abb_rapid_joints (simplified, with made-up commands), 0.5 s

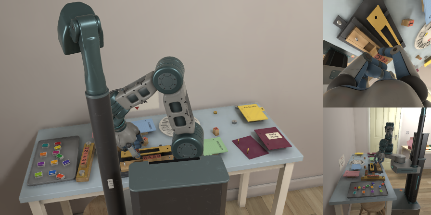R joints 31 -108 6 126 31 61 135, 352 106 92, 19 -32 -93, 8 -94 34, 0, tips 0 23 128, 18 0 158, 0 -17 94, -18 0 159. Torso joints 503. Base. Camera -686 68 920, 85 -6 -52, -10 -99 -4
MoveAbsJ [30.9,-108.4,5.5,126.5,31.1,60.7,135.2], v10, fine, tool0;
g_MoveTo 0.0;
Set_thumb [0.0,23.0,128.2];
Set_index [18.3,0.0,158.3];
Set_middle [0.0,-16.6,93.9];
Set_ring [-18.5,0.0,159.1];
Set_torso [503.4];
Set_base [0.0,0.0,0.0];

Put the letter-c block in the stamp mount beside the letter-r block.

MoveAbsJ [32.7,-109.2,7.1,128.2,27.0,58.5,140.2], v50, fine, tool0;
g_MoveTo 0.5;
Set_thumb [0.0,26.1,124.9];
Set_index [13.0,0.0,156.0];
Set_middle [0.0,-19.0,93.6];
Set_ring [-13.2,0.0,157.2];
